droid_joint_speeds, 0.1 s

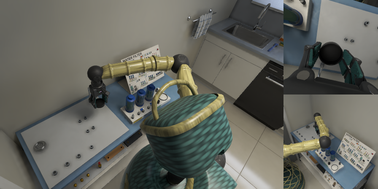R joints 102 25 85 107 101 86 -111, 652 65 189, 0 0 -100, -21 98 0, 66. Torso joints 554. Camera -1 203 986, 56 -39 -73, -46 -88 11

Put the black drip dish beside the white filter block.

[0.08, 0.44, 0.05, 0.23, 0.07, 0.11, -0.20, 0.53, -0.008]
